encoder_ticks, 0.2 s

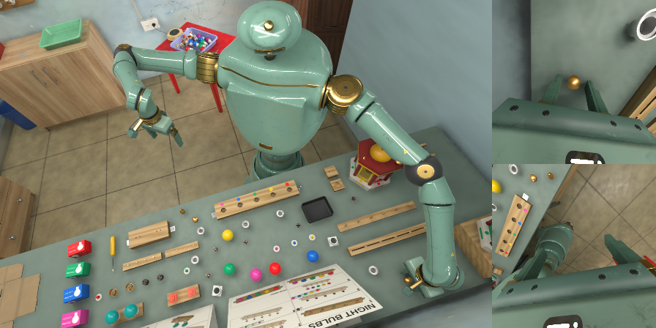R joints 132 76 -110 132 -113 117 -165, 337 -320 309, -1 0 -100, 0 -100 0, 110. L joints 76 64 -108 43 131 -68 -56, 429 640 16, 0 0 -100, -76 -64 0, 44. Torso joints 334. Base. Camera 697 256 1042, -42 -29 -86, -40 91 -11
3552,2917,796,3550,759,3382,176,110,2912,2772,815,2542,3542,1271,1408,44,334,0,0,2048

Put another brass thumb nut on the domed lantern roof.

3552,2917,796,3550,759,3382,176,110,2911,2770,816,2539,3543,1271,1406,4,334,0,0,2048
